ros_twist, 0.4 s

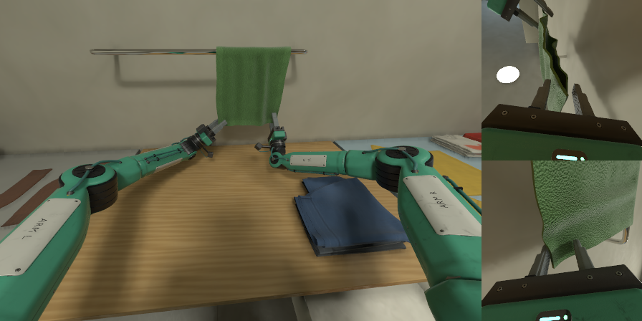R 855 -232 1000, 80 1 61, -61 0 80, 42. L 850 4 999, 29 -81 51, 94 34 0, 40. Base. Head -6 34. Camera 145 -10 1269, 82 -8 -57, -10 -99 0

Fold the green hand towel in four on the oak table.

right_twist: {linear: {x: 0.001, y: 0.000, z: -0.002}, angular: {x: 0.00, y: -0.02, z: 0.00}}
right_gripper: {position: 0.032}
left_twist: {linear: {x: -0.001, y: 0.001, z: 0.001}, angular: {x: 0.00, y: 0.00, z: 0.00}}
left_gripper: {position: 0.030}
cmd_vel: {linear: {x: 0.000, y: 0.000}, angular: {z: 0.000}}
head: {pan: 0.00, tilt: 0.00}
